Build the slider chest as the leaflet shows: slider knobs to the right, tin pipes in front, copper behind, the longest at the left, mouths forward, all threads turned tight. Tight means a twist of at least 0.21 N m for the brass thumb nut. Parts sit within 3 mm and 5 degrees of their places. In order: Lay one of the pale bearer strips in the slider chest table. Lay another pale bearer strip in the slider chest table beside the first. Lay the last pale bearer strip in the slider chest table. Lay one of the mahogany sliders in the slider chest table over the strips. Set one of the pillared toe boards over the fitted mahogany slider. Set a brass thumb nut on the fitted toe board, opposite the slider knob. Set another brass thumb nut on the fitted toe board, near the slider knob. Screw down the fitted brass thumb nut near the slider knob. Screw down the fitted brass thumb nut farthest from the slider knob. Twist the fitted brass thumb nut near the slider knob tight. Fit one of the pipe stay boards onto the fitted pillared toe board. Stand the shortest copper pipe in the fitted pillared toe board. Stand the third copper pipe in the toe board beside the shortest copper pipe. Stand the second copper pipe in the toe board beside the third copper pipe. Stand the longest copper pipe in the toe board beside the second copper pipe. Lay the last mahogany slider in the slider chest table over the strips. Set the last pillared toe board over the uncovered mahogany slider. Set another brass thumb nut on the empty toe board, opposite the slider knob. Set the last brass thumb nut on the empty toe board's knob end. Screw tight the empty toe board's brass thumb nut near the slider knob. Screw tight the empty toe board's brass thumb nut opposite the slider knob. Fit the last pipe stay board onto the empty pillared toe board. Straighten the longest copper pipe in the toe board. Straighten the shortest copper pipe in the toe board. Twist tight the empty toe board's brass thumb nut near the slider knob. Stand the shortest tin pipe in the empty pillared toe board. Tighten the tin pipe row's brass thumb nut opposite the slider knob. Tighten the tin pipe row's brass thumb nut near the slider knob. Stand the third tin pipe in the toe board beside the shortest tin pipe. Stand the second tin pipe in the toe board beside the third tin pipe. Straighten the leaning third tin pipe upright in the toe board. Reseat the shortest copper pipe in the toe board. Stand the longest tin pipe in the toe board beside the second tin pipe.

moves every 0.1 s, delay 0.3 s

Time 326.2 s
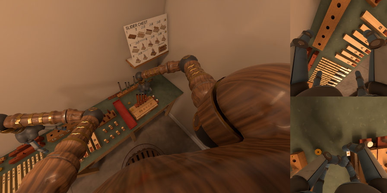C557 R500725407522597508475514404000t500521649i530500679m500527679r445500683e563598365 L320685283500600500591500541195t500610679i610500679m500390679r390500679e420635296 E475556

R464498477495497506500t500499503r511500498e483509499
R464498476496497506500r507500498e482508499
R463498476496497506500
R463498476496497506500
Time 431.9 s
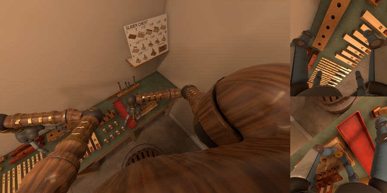C557 R474720338505600504427500568019t500480677i636500665m499519678r364500665e574637341 L320685283500600500591500541195t500610679i610500679m500390679r390500679e420635297 E475556

Ri492500505r508500504
R501498499i491500504r508500504
Ri492500504r507500504
hold
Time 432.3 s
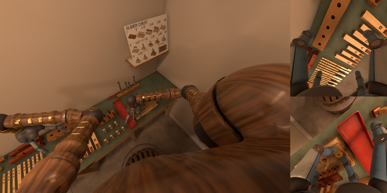C557 R474720338505600504427500568019t500480677i626500672m499519678r374500671e574637341 L320685283500600500591500541195t500610679i610500679m500390679r390500679e420635297 E475556

hold
R499498500501503500500
R498498500501507500500
R498498501500509500500
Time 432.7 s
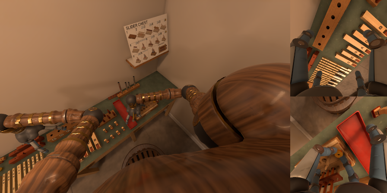C557 R474720338505600504427500568019t500480677i618500676m499519678r381500675e574637341 L320685283500600500591500541195t500610679i610500679m500390679r390500679e421635296 E475556

R497498501500509501500e497504498
R497498500500509501500
R496498500500509501500
R496498499501509500500
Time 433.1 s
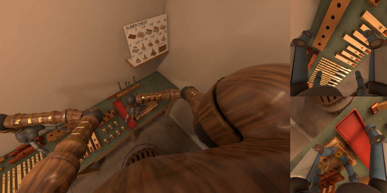C557 R473720339506600504433501575019t500480677i616500677m501518677r383500677e573639339 L320685283500600500591500541195t500610679i610500679m500390679r390500679e420635297 E475556

R496498499501509500500m498461470r501500500
hold
hold
hold
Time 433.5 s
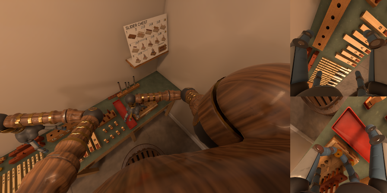C557 R473720339506600503444501583019t500479678i616500677m502517677r383500677e572641338 L319684283500600500591500541195t500610679i610500679m500390679r390500679e420635297 E475556

R497497500501503501500
R496497501500507501500
R496498501500509501500m496462470
R496498501501509501500
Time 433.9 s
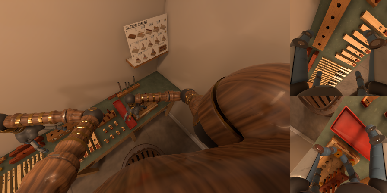C557 R473720339507600503448501585018t500479678i616500677m502517677r384500677e572642337 L319684283500600500591500541195t500610679i610500679m500390679r390500679e420635297 E475556

R496498501501509501500
R496498501501509501500m494463471
R496498501501507501500
hold
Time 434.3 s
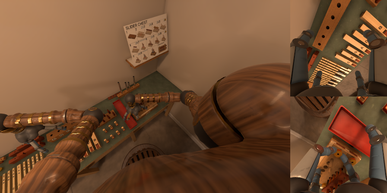C557 R473720339507600502457501590018t500478678i616500677m504517677r384500677e572644334 L319684284500600500591500541195t500610679i610500679m500390679r390500679e420635297 E475556

Rt501530479m492463471
hold
Rt500524485m493471480
R497498499t500508496m497490495
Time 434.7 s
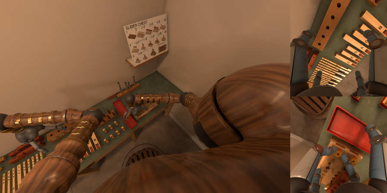C557 R473720339507600502465501594018t500478678i616500677m505517677r384500677e572646333 L319684284500600500591500541195t500610679i610500679m500390679r390500679e420635297 E475556

R499498498t500499500m500501500
R500498498t500499500m500501500
R501497498500500501500t500499499m500501499
R502494498500497500500t500499499m500502499
R502491498500494500500t500498499m500502499
R501493499500489500500t500498500
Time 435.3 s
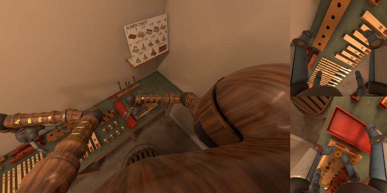C557 R473719339507600502465500594023t500476679i616500677m505519678r384500677e573646332 L320685283500600500591500541195t500610679i610500679m500390679r390500679e420635297 E475556

R501498500500485500500t500500501i509500496m499504501r491500496e500486514
R501500499500483500500t500500501i517500491m497505502r481500490
R500499500500483500500i517500490r480500488
R501499499500483500500i516500489m497503501r484500489
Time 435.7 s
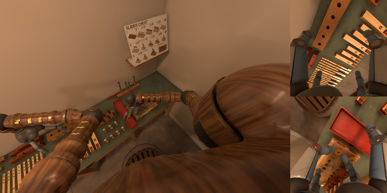C557 R474717338506600503454500589027t500474678i616500677m505521677r384500677e574644334 L320685283500600500591500541195t500610679i610500679m500390679r390500679e420635297 E475556

R501500499500484500500t500499500i514500489r487500490
R501504499500489500500i512500491m499502500r490500492
R500508499500495501500
R500506499500498500500
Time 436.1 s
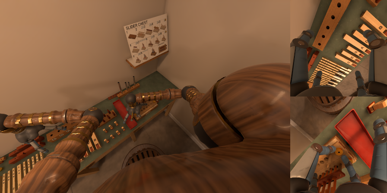C557 R474717338505600505432500574032t500474679i636500666m501525678r363500665e574638340 L320685283500600500591500541195t500610679i610500679m500390679r390500679e420635297 E475556

Rr498500499
hold
hold
Rt500504500i500500499m499496500
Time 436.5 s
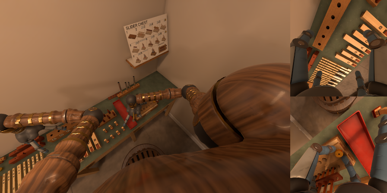C557 R474719338505600505427500568034t500473678i646500658m501527678r355500658e574637341 L320685283500600500591500541195t500610679i610500679m500390679r390500679e420635297 E475556

hold
Rt500504500
Rt500504500m500496500
Rt500499500m500496500
Rt500499500m500496500
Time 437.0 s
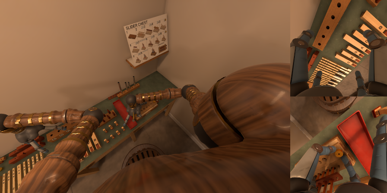C557 R474719338505600505427500568031t500475679i644500659m500526679r354500658e574637341 L320685283500600500591500541195t500610679i610500679m500390679r390500679e420635297 E475556

Rt500501500m500499500
Rt500514494i503500497m500483491r503500502
Rt500523487i499500501m500471480r507500506
Rt500523486i495500504m500469478r508500506
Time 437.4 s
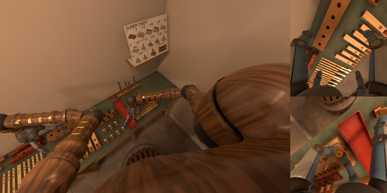C557 R474719338505600505427500568025t500477679i641500662m500522679r354500658e574637341 L320685283500600500591500541195t500610679i610500679m500390679r390500679e420635297 E475556

Rt500523486i494500505m501468478r508500506
Rt500525485i494500505m501466477r508500506
Rt500527482i495500503m501463472r508500505
Rt500530479m501459468r508500505
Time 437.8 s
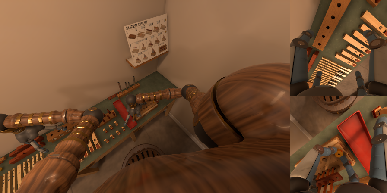C557 R474720338505600505427500568020t500480678i638500665m499519678r360500662e574637341 L320685283500600500591500541195t500610679i610500679m500390679r390500679e420635297 E475556

Ri498500501r508500505
R500499499500502501500r508500505
R499499500500504501500r508500505
R497499500500506500500r509500504
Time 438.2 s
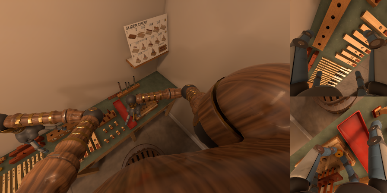C557 R474720338505600505427500568019t500480678i627500672m499519678r370500669e574637341 L320685283500600500591500541195t500610679i610500679m500390679r390500679e420635297 E475556

R497499500500508500500t500530480r507500504
R496499500501507500500r506500503
hold
R497499499
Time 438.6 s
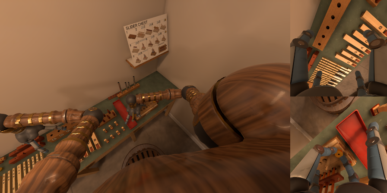C557 R474720339505600504431500572019t500480678i624500674m500519677r379500674e573638340 L320685283500600500591500541195t500610679i610500679m500390679r390500679e420635297 E475556

R497499499500500501500
hold
hold
R497499499501504501500
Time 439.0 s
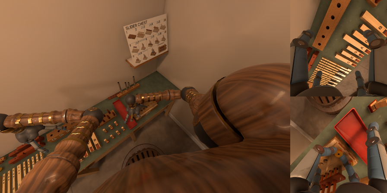C557 R473720339506600504435501576019t500480678i624500674m501518677r384500677e572640339 L319685284500600500591500541195t500610679i610500679m500390679r390500679e420635297 E475556

R497499500501508501500t500531479m499461470e497503498
R497499500500509501500
R496499500500509501500
hold
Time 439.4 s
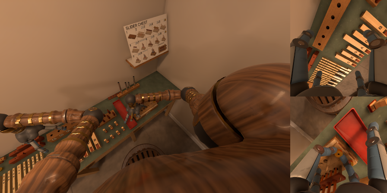C557 R473720339506600504437501578019t500480678i624500674m501518677r384500677e573640338 L319685283500600500591500541195t500610679i610500679m500390679r390500679e420635297 E475556

R497499499501502501500
hold
hold
R495499499501502501500
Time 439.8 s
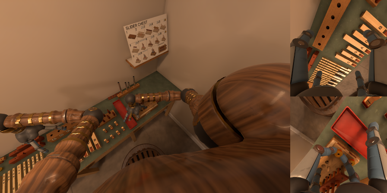C557 R473720339506600503446501584018t500480678i624500674m502518677r384500677e572642337 L319685284500600500591500541195t500610679i610500679m500390679r390500679e420635297 E475556

R494499499501504501500m496462470
R494499499
hold
R495499500
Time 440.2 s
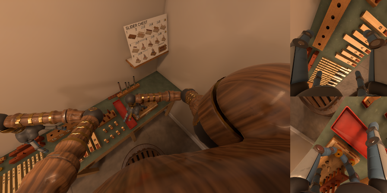C557 R473720339506600503447501585018t500480678i624500674m502518677r384500677e572642337 L319685284500600500591500541195t500610679i610500679m500390679r390500679e420635297 E475556

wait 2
R496500500
R496501500501501501500t501532478m497462471
R496501500501502501500
R496502501501503501500
R496502501501506501500
R496502501501509501500t500531479m499460469
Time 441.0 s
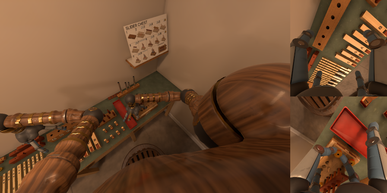C557 R473720339506600503449501586018t500480678i624500674m501518677r384500677e572643337 L319685284500600500591500541195t500610679i610500679m500390679r390500679e420635297 E475556

R495502501501510501500
R495502501501510501500
R495502500501507501500
hold
